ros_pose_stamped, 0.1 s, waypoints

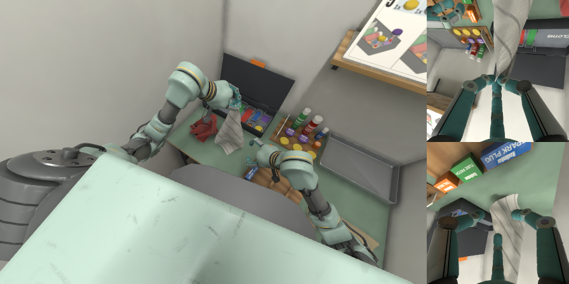R 416 -32 943, 44 43 -79, -33 89 31, 55, tips 0 -35 147, 31 18 146, -30 18 146. L 498 100 1116, 59 -46 -66, 4 84 -54, 0, tips 0 5 147, 7 -7 148, -3 -4 147. Base. Head 22 60. Camera 87 25 1525, 46 19 -87, 38 -93 0
right_pose: {position: {x: 0.4160, y: -0.0321, z: 0.9428}, orientation: {x: -0.122, y: 0.937, z: 0.198, w: 0.260}}
right_gripper: {position: 0.0546}
right_thumb: {thumb_x: 0.0000, thumb_y: -0.0353, thumb_z: 0.1467}
right_index: {index_x: 0.0308, index_y: 0.0178, index_z: 0.1463}
right_middle: {middle_x: -0.0303, middle_y: 0.0175, middle_z: 0.1463}
left_pose: {position: {x: 0.4980, y: 0.0995, z: 1.1155}, orientation: {x: -0.070, y: 0.909, z: -0.276, w: 0.304}}
left_gripper: {position: 0.0000}
left_thumb: {thumb_x: 0.0000, thumb_y: 0.0052, thumb_z: 0.1473}
left_index: {index_x: 0.0066, index_y: -0.0070, index_z: 0.1479}
left_middle: {middle_x: -0.0031, middle_y: -0.0043, middle_z: 0.1469}
base: {forward: 0.0000, left: 0.0000, turn_left: 0.000}
head: {pan: 0.384, tilt: 1.047}

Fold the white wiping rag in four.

right_pose: {position: {x: 0.4031, y: -0.0391, z: 0.9404}, orientation: {x: -0.071, y: 0.930, z: 0.201, w: 0.299}}
right_thumb: {thumb_x: 0.0000, thumb_y: -0.0354, thumb_z: 0.1467}
right_index: {index_x: 0.0309, index_y: 0.0180, index_z: 0.1462}
right_middle: {middle_x: -0.0304, middle_y: 0.0175, middle_z: 0.1463}
left_pose: {position: {x: 0.5009, y: 0.0862, z: 1.1479}, orientation: {x: -0.215, y: 0.887, z: -0.306, w: 0.270}}
left_gripper: {position: 0.0297}
left_thumb: {thumb_x: 0.0000, thumb_y: -0.0191, thumb_z: 0.1318}
left_index: {index_x: -0.0206, index_y: 0.0119, index_z: 0.1243}
left_middle: {middle_x: 0.0221, middle_y: 0.0129, middle_z: 0.1243}
base: {forward: 0.0000, left: -0.0002, turn_left: 0.000}
head: {pan: 0.374, tilt: 1.045}
